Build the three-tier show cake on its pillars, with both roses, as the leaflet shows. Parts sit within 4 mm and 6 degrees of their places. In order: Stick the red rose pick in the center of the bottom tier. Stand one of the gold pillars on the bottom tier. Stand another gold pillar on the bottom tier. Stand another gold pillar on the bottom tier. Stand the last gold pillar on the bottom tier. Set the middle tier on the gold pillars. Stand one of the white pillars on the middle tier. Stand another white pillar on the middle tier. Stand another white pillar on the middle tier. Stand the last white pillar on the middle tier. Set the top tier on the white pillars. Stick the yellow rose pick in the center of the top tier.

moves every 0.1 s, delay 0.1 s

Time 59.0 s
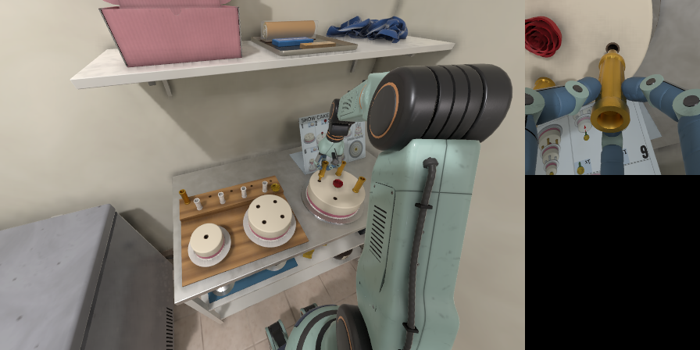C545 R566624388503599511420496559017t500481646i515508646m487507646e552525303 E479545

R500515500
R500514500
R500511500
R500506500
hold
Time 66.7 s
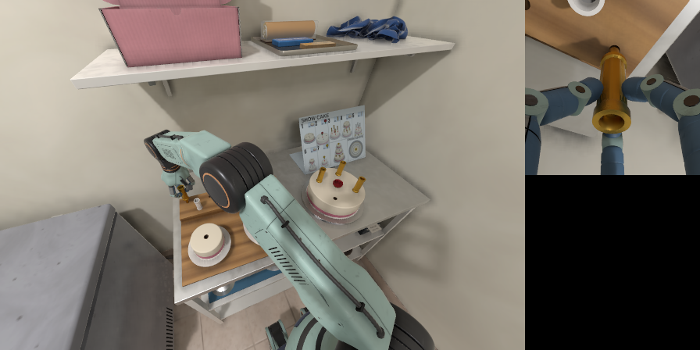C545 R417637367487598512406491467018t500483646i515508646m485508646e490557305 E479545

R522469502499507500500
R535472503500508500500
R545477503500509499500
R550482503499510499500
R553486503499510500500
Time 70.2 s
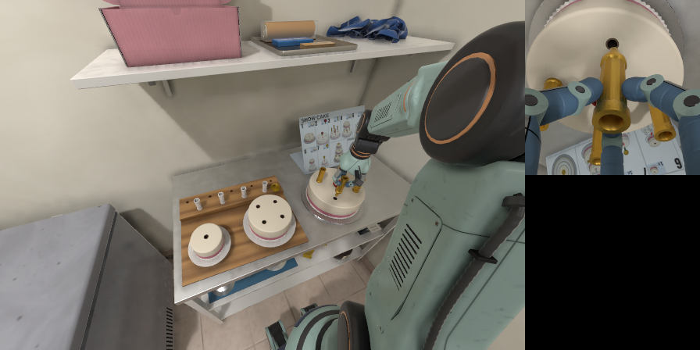C545 R577620362504599514427493568018t500483646i515508646m485508646e552514283 E479545

R500515500501500498500
R500516500
R500516500
R500515500
R500514500
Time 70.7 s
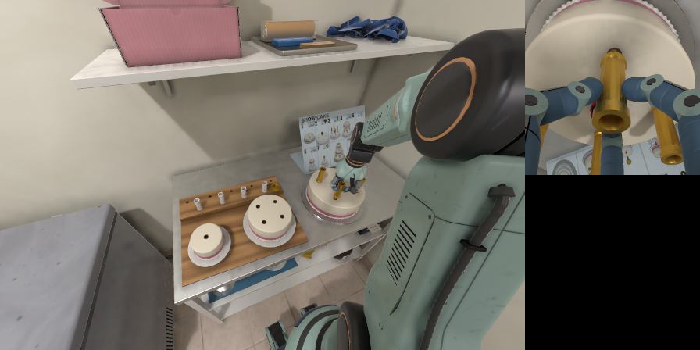C545 R577629362506599515427494568018t500483646i515508646m485508646e553515286 E479545

R500512500
R500507500
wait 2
Rt500505498i494496497m506497497
R500501500t500499500i499500500m501500500
Rt500498500i502501500m498501500
Rt500496500i504502500m496502500
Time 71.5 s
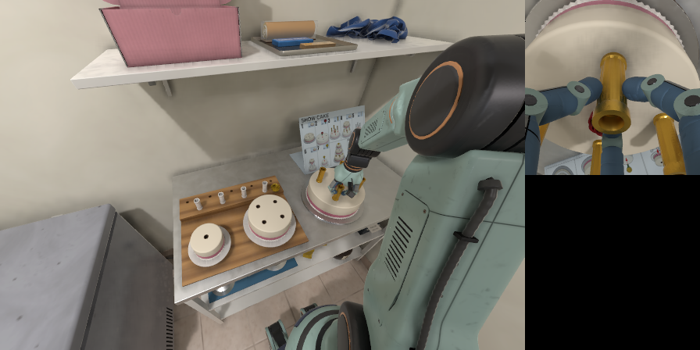C545 R577633362506599515427494568020t500482646i515509646m484509647e553517289 E479545

R500500500t500490500i509505500m491505500
R500497500t500477500i520512500m480512500
R500489500t500469500i527516500m473516500
R500481500t500464500i533519500m468519500
R498476499500499500500t500462500i534520500m466520500
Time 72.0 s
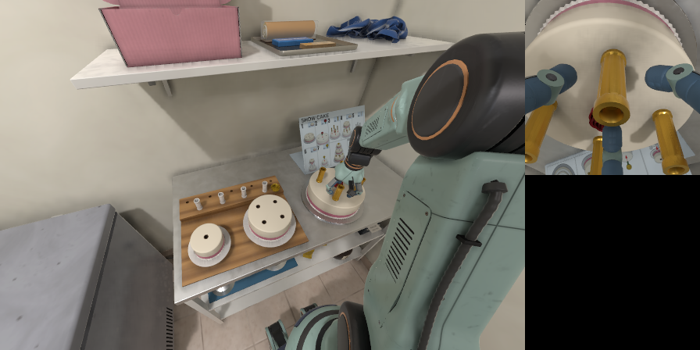C545 R577630362506599515427494568070t500455647i536521647m463521647e553516287 E479545

R494475498499498500500t500471500i529516499m471517499
R484479496498497500500t500482500i519511499
R473485494498496500500t500491499
R462492490498495501500t500495499
R454497488497494501500
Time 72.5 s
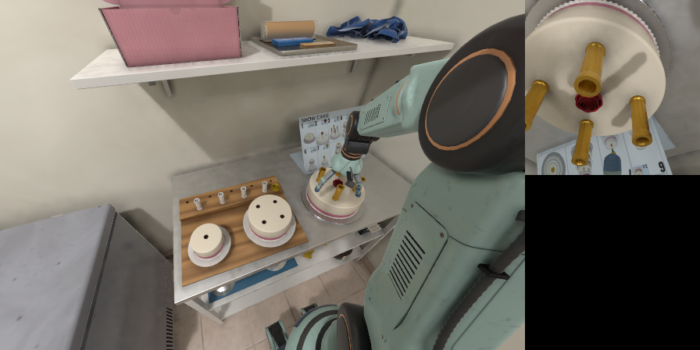C545 R568619360505599513424496565142t500419647i571541647m430541647e550513280 E479545

R450503487497493501500t500499500
R448507487497493501500t500501500
R448510486496494501500
R449512486496494502500
R450514487497493502500
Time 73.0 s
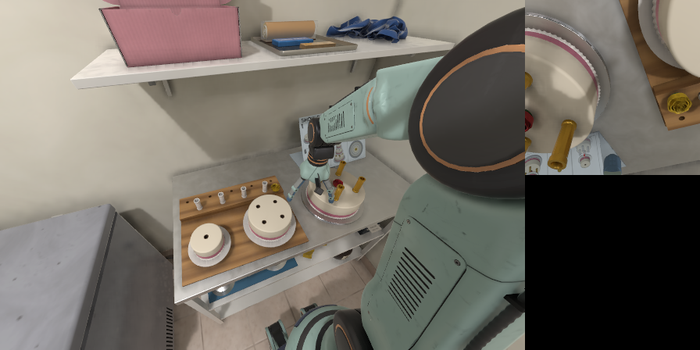C545 R540622352503600508417499555142t500418647i571541647m429541646e545512275 E479545

R450515487497493502500
R451516488497494502500
R455516489497494501500
R461514490497495501500
R468512492498496502500
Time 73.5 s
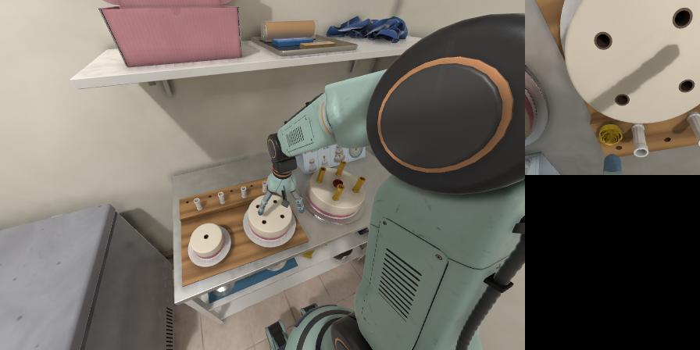C545 R514630345502600502411500545142t500418647i571541647m429541646e539514279 E479545

R478511494498497502500
R487510496499498501500
R494506499
hold
R500500500
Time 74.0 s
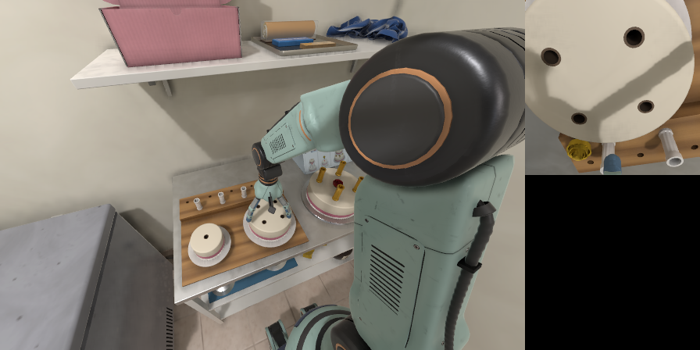C545 R505635343500600501409500541142t500418646i571541647m429541646e534516283 E479545

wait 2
Rt500495498i504502498m495503498
Rt500486492i512507493m487507493
Rt500478485i520511486m480512486
Rt500478483i521512484m480512484
Rt500485487m485509487
hold
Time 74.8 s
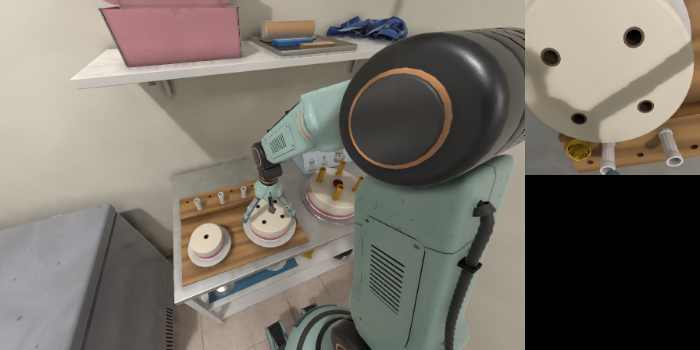C545 R505635343500600501409500541142t500398634i588550636m413551636e534516283 E479545

Ri503502497
hold
R501501500
R505504502
R508506503
R506504503
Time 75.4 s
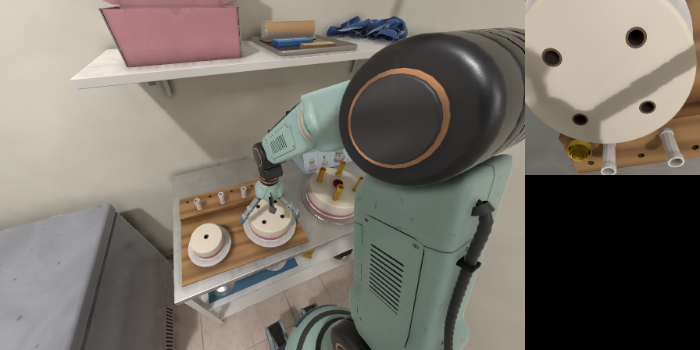C545 R506635343500600501409500541142t500392627i596555629m404555628e535516284 E479545

hold
hold
hold
R500510500t500505505i495497503m505497504
R500520500
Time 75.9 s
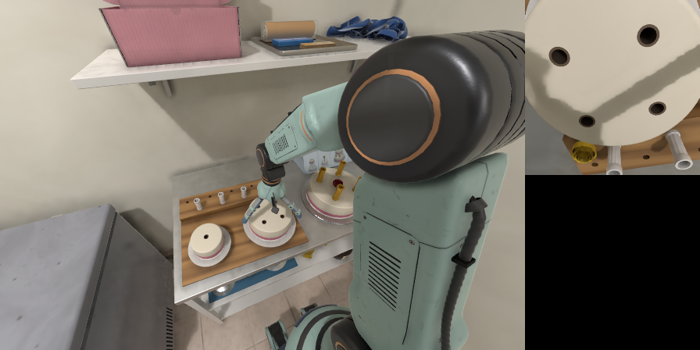C545 R508637344500600501409500541142t500392627i596555629m404555628e535516285 E479545

R500522500t500505504
R500518500t500507506i496498503m505497503
R500511499t500507505i495497503
Ri495497503m504497502
Rt500505504i496498503m504497504
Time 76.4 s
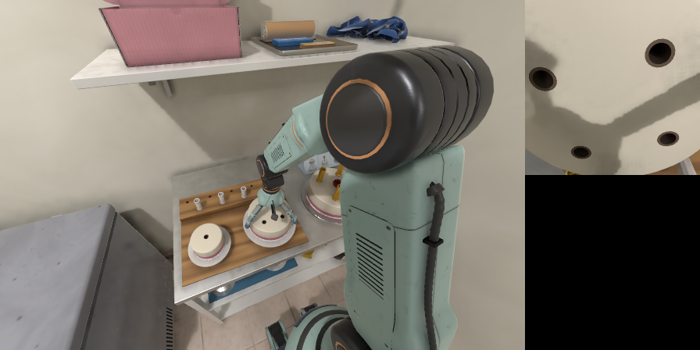C545 R508646344500600500409500541142t500402636i587550634m412551634e532519290 E479545

R500500500t500504503i495497504m505497504
Rt500504503
Rt500505503i496497504m505497504
Rt500504503i496498503m504498503
Rt500499499i496498503m504498503
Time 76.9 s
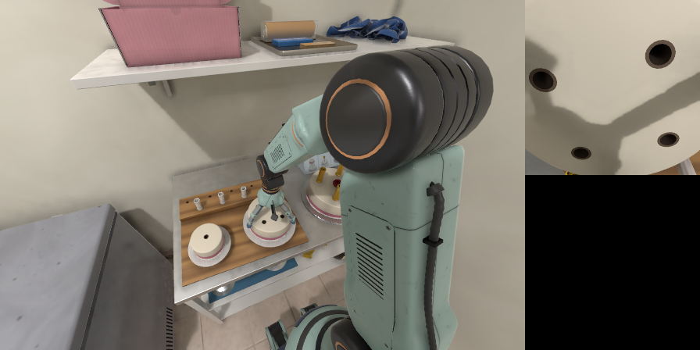C545 R508646344500600501409500541142t500407640i582547639m418547639e532519290 E479545

Ri500500499m504498503
Rt500506502i491494505m508495504
Rt500515507i480489509m519489508
Rt500521509i471484511m528484510
R500499500
R500493500t500519507i473484510m526486509
R500485501500499500500
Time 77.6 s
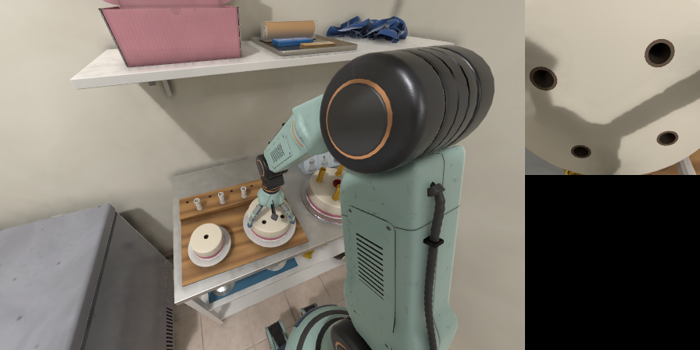C545 R508646344500600500409500541142t500409641i579546641m422544641e532519290 E479545

R502476501
R505469503
R511464506
R518462509500499500500
R526463512
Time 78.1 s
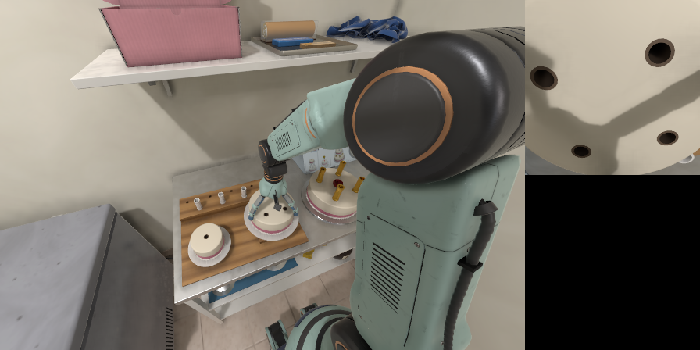C545 R510632345500600500409500540142t500410641i579546641m423545641e536515283 E479545

R532466515
R536469518500499500500
R539473519
R541476520500499499500
R541479520500499499500
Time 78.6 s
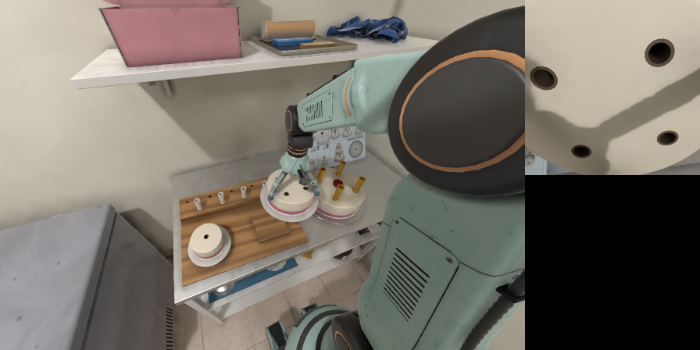C545 R528614354499600500408499538142t500410641i579546641m423545641e542512277 E479545

R542482520500499500500
R544484521
R545488522500499499500
R545492522
R545496522500499499500i474483510m526486509
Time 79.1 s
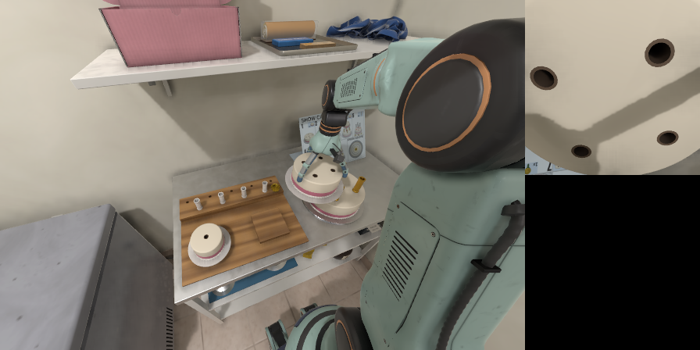C545 R552605365499600500407499536142t500410641i579546641m423545641e547514283 E479545

R545499521
R542502520
R537503518501499500500
R531503515
R526503512
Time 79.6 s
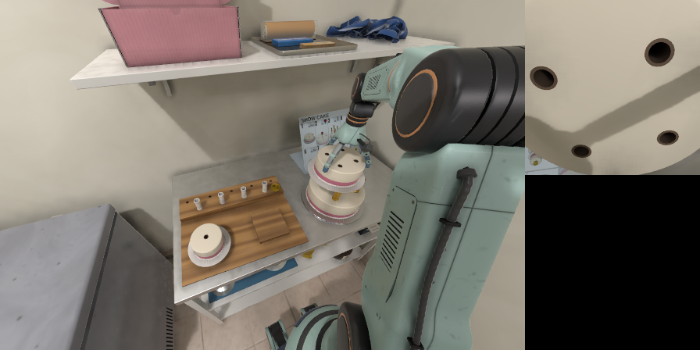C545 R573605375500600499406500535142t500409641i579545641m423545641e555520295 E479545

R519504509
R512505506
R506503503
hold
hold
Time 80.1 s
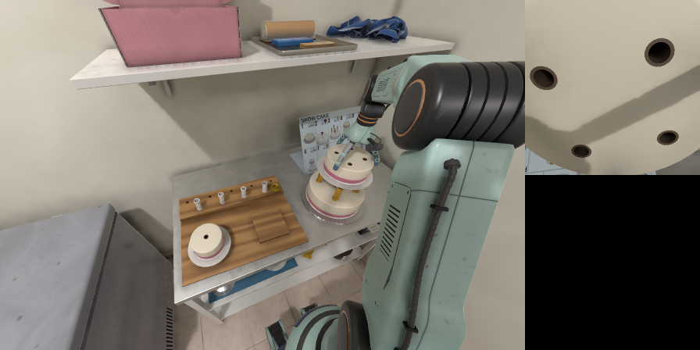C545 R585607381500600500406500535142t500409641i579545640m423545641e559524300 E479545

hold
R496498498500499500500t500517506m527485508
R493497497
R493498498500499500500
R495501499m525486509
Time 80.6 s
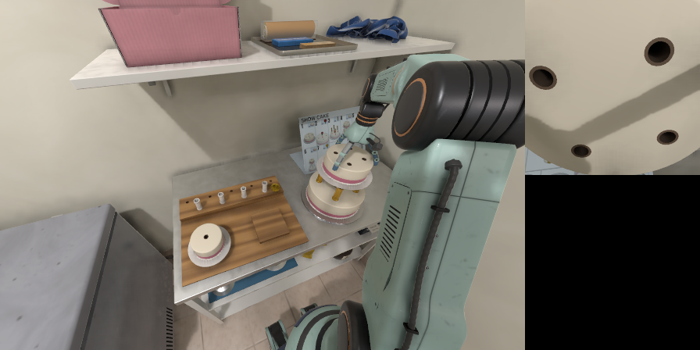C545 R583607380500600500406500534142t500409641i580545640m424544642e558523300 E479545

R498502499
hold
R500499500
hold
hold
R499503500
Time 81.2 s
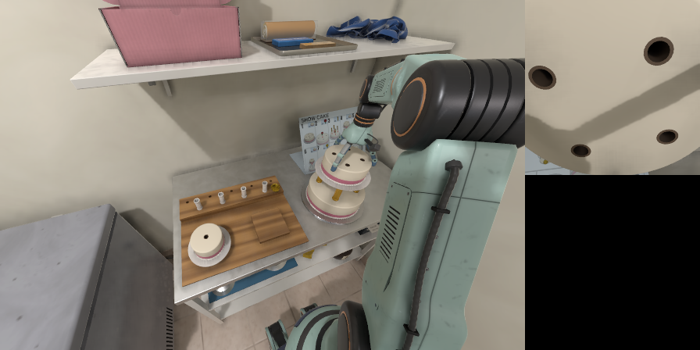C545 R582607380500600500406500533142t500409640i579544641m423544642e558523299 E479545

R499506500
R499508500500499499500
R499508500
R499507500500500500500
R500509500
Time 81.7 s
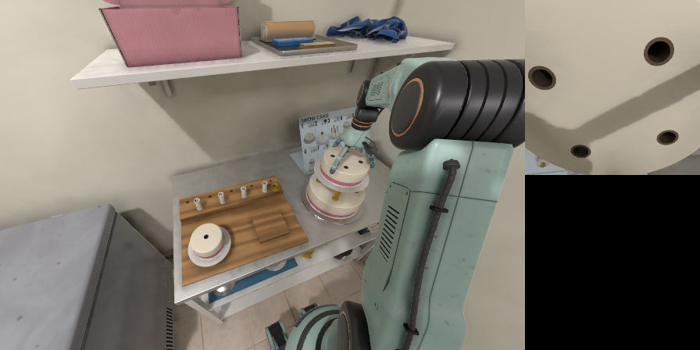C545 R581610380500600501405500532142t500409640i580544640m423544642e558523300 E479545

Rt501519507m525486508
Rt500520508i472485510
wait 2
R500504500
R500500500
R501496501
R503493501500501500500
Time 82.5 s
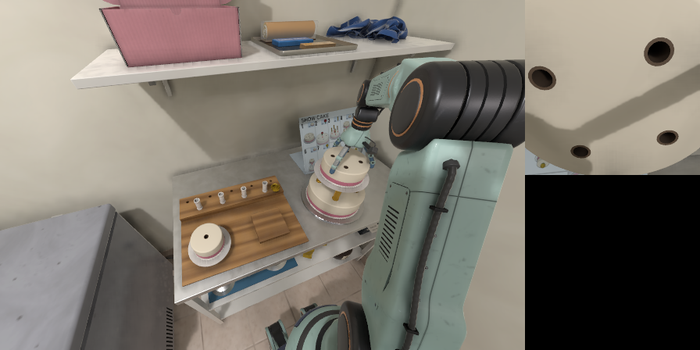C545 R581610380500600500405500533142t500409640i579545641m423544641e558523300 E479545

R506492501
R508494502500502500500
R506497502
hold
hold
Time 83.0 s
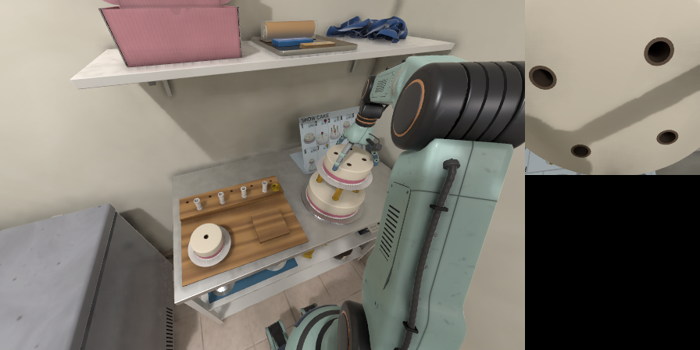C545 R584608381500600500406500535142t500409641i579545641m423544642e559524301 E479545

hold
R500503499
R500506499501499500500
R500507500
R500507500
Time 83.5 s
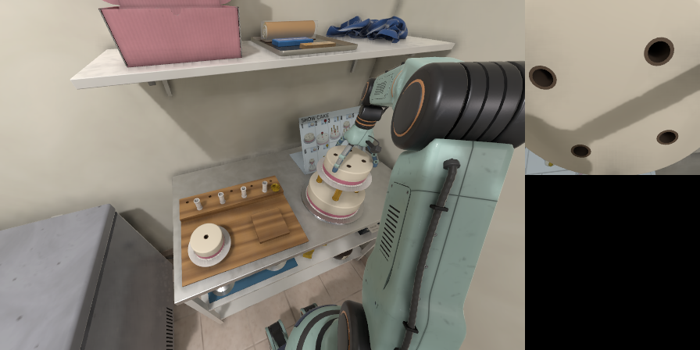C545 R584610381500600501406500534142t500409641i579545641m423544642e559524300 E479545

R500507500
R500505500
R499503499
hold
R500501500
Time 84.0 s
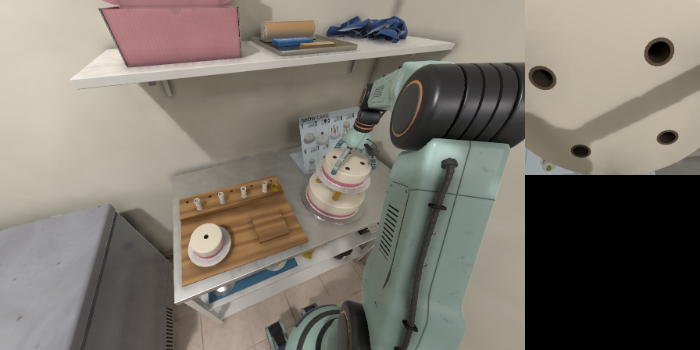C545 R584612381500600501406500534142t500409641i579545640m423544642e559524301 E479545

R501501500500500500500
Rt500514505i480488508m519490507
R500501500t500505502i493496504m506497503
Rt500499499i501500499m499500499
Rt500497498i503502498m497501498
Rt500495497i504502497m496502497
Rt500486489i512508491m486508491
Rt500487489i512508491m486509490
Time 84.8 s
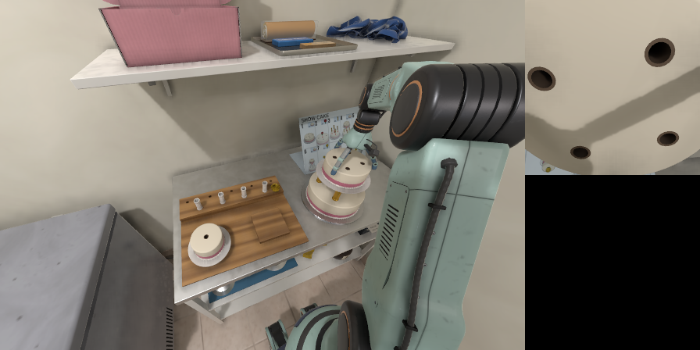C545 R584613381500600501406500534142t500404638i583547638m419546639e559524301 E479545

Rt500492493i508505494m490506493
hold
hold
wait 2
R500493500t500512510i489494508m511494508
R500485500
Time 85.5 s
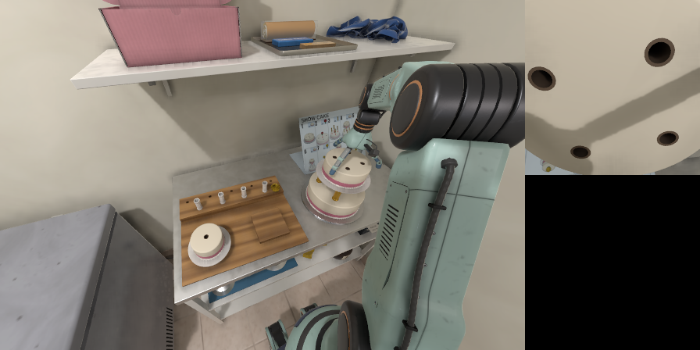C545 R584612381500600501406500534142t500394629i593553631m408553631e559524301 E479545

R500483500t500511510i490494508m511494508
R500485500t500511508i492496506m509495507
R500487501t500511507i488493508m511494508
R499489500t500512506i488493507m510494507
R495491499500501500500t500510503i489493505m511493504
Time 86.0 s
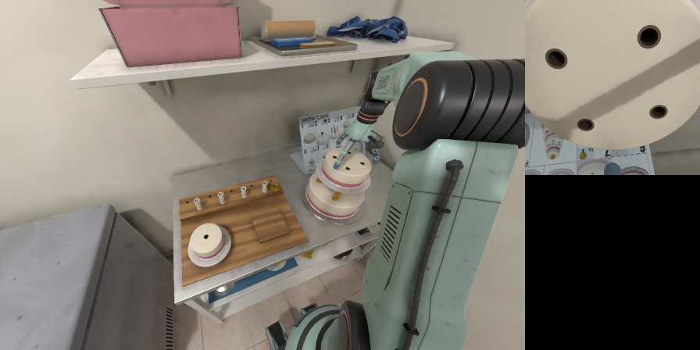C545 R584604381500600501406500534142t500413644i577544643m424544643e559523300 E479545

R491493498t500507502i491495503m511493502
R487494497501502500500t500505501i488493501m510494501
R484494496501503500500t500503500i489494500m511494500
R480494496501503500500t500505500i490494500m510495500
R477494495501502500500t500509500i490495500m510495500
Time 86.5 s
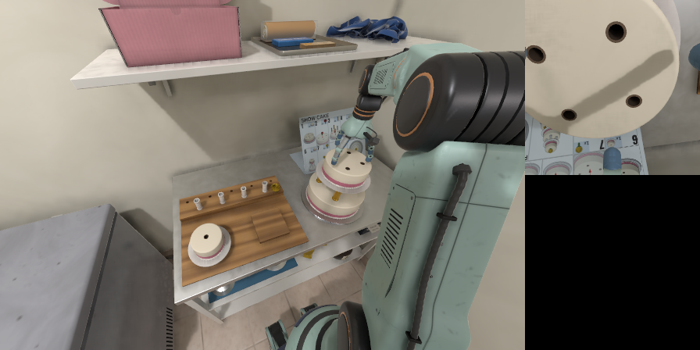C545 R577600379501600502407500537127t500423647i559534647m440534647e556521296 E479545

R474493495501503501500t500510500i490494500m510494500
R471494494501504501500t500510500i490494500m510494500
R469495495502504500500t500509500i490494500m510494500
R468497495502504500500t500508500i490494500m510494500
R467499496501504501500t500509500i490494500m510494500
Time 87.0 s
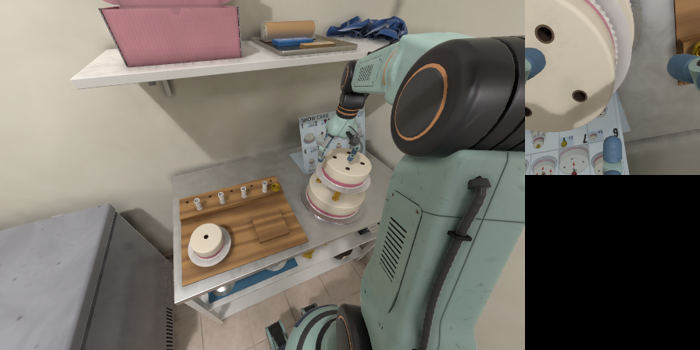C545 R562597376501600505410498544095t500438647i546526647m455526647e550517290 E479545

R467501498501503501500t500509500i490494500m510494500
R468503500501504501500t500510500i489494500m510494500
R468505500501504501500t500510500i489494500m511494500
R468506501502504500500t500510500i490494500m510494500
R468507502502504500500t500512500i495497500m505497500
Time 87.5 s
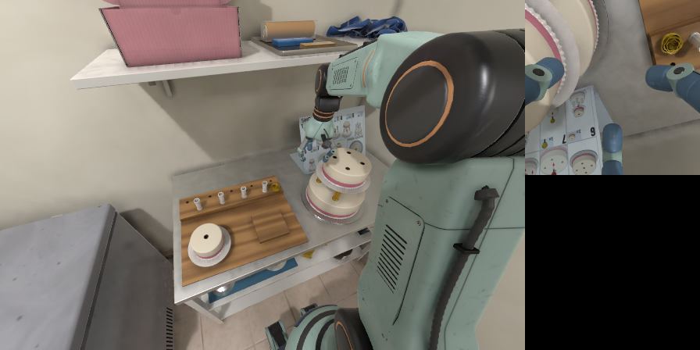C545 R544599376500600507413496550063t500452647i531518647m469518647e546516287 E479545

R469509503502504501500t500512500i496498500m504498500
R469511505501504501500t500513500
R470512506501504501500t500503499i495497499m505497499
R471512506502503500500t500508497i488493495m512493495
R471513505502503500500t500503500i501500500m499500500
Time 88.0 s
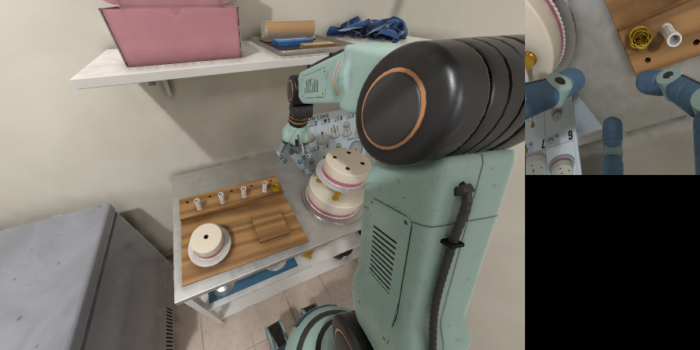C545 R527604378500599510418495556044t500467647i524514646m476514646e541517289 E479545

R471515506502504501500i503502501m497502501
R473517507502504501500
R475519506502504501500
R477522506502504501500
R479525505501504500500
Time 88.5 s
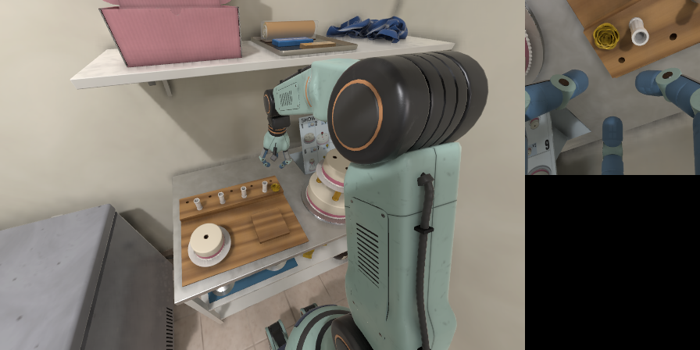C545 R512614381501599513422492562042t500470647i525514647m475515647e536521295 E479545

R482527504501504500500
R486528503502504501500
R491527502502503501500
R494526501502503500500
R496524501501503500500
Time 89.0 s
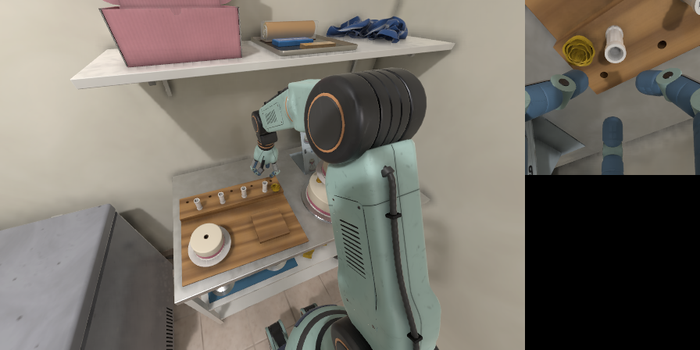C545 R504628383501599516427490567042t500470647i525515647m475515647e531526301 E479545

R498520500501502501500
R500518499501502501500
R500514500
R500508500
hold
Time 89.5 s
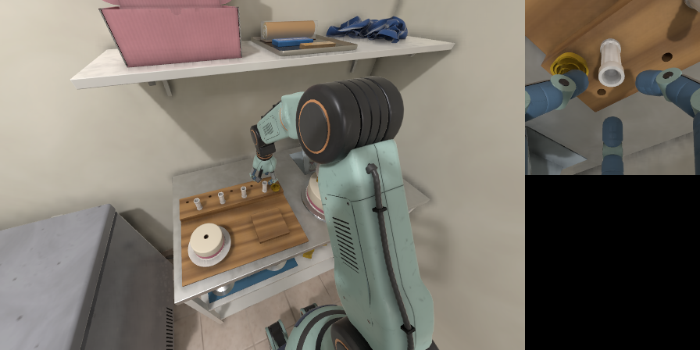C545 R503638384501599517429489570042t500470647i525515647m475515647e529529305 E479545

hold
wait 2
R500508500t500506500i496497500m504497500
R500516500
R500519499t500506500i496497500m504497500
R500518499t500506500i495498500m505497500
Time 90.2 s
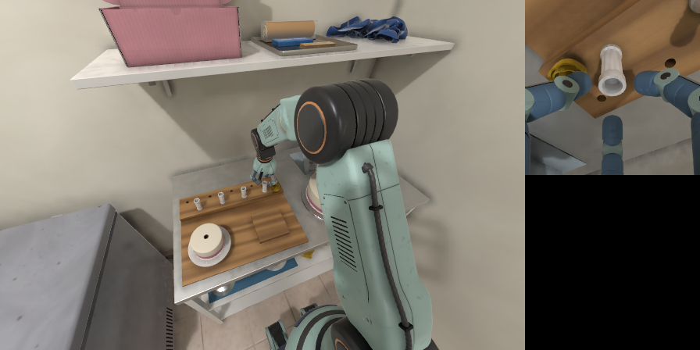C545 R503642384501599517429489570036t500474647i523513647m477513647e528531306 E479545

R500516500t500506500i495498500m505498500
R500513500t500506500i495498500m505498500
R500508500t500506500i495497500m505497500
Rt500506500i496497500m505497500
Rt500506500i496497500m505497500
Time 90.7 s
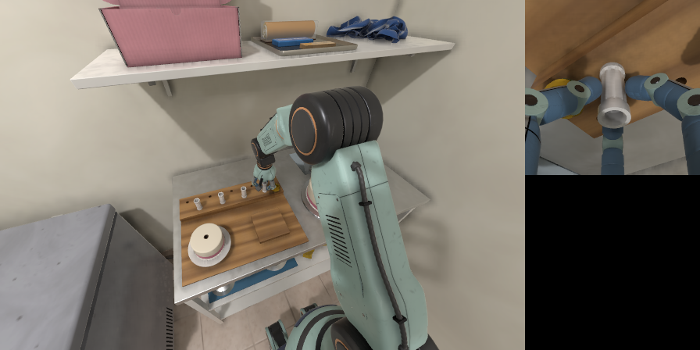C545 R503650383501599517429489570021t500483647i517510647m484510647e527534309 E479545

Rt500501499i499499499m501499499
Rt500504498i494497497m506497497
Rt500508495i490494494m510494494
Rt500511495i487493493m513492493
hold
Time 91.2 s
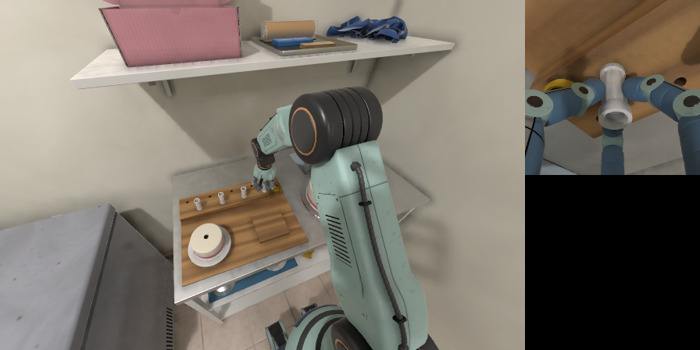C545 R503650383501599517429489570016t500485647i515508646m486508647e527534309 E479545

R500498500
R500490500
R500480500
R501471500
R504465500500501500500
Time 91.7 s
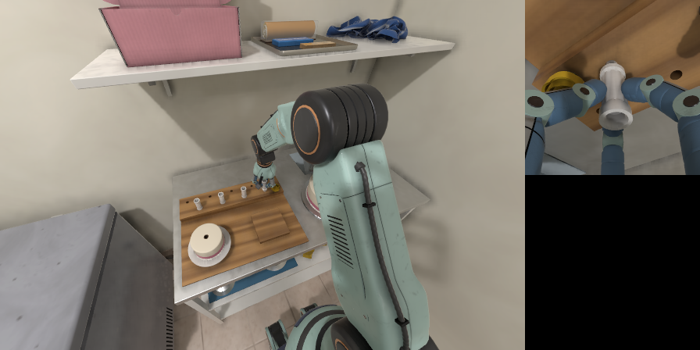C545 R503647383501598517429489570015t500486646i514508646m486508646e528532307 E479545

R512460499500502499500
R520457498499502500500
R528458497499502500500
R533459497499503500500
R536461497
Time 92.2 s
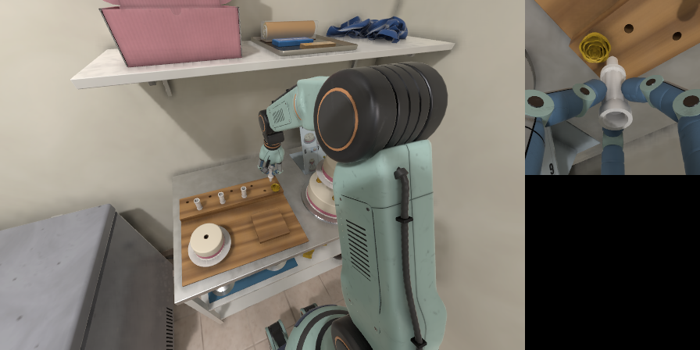C545 R512623383502599517431489572015t500486646i514508646m486508646e534523298 E479545

R539462497499502500500
R540464498499503500500
R541465499499503499500
R543468500499503499500
R544470502
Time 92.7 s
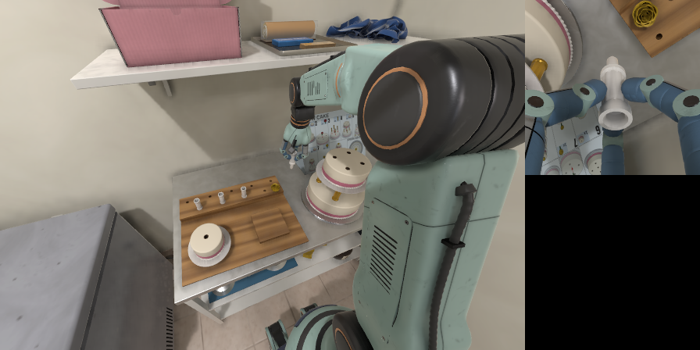C545 R533603381502599515435490575015t500486646i514508646m486508646e542517289 E479545

R546473504500502500500
R548476505499503500500
R549481507499503500500
R550486510499503499500
R551491513500503499500
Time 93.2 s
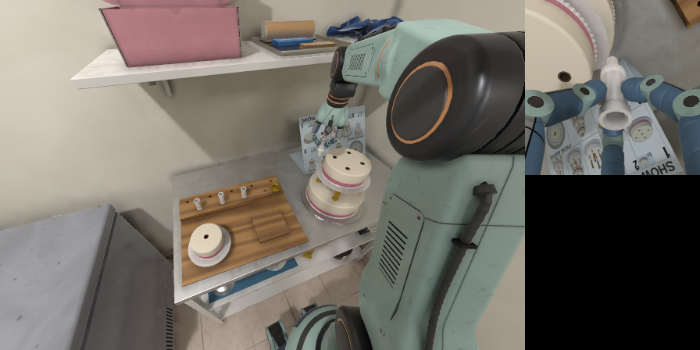C545 R559588383502599514439490578015t500486646i514508646m486508646e549517289 E479545

R548496514500502500500
R542500513500502500500
R536503513500502499500
R528504510
R520505507500501499500
